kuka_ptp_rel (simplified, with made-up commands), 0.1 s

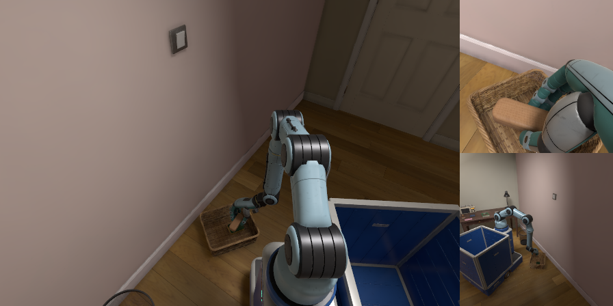R joints 86 63 36 85 -74 -42 25, 434 -445 228, 17 29 -94, 85 -53 -1, 33, tips 19 29 148, 25 79 150, 5 80 149, -15 77 145, -33 77 130. Camera 450 310 1460, 3 -72 -70, -100 -6 1

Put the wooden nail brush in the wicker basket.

PTP_REL {A1 -1.82, A2 2.41, A3 -1.38, A4 -2.27, A5 -1.33, A6 0.31, A7 2.04}
GRIP(18.8)
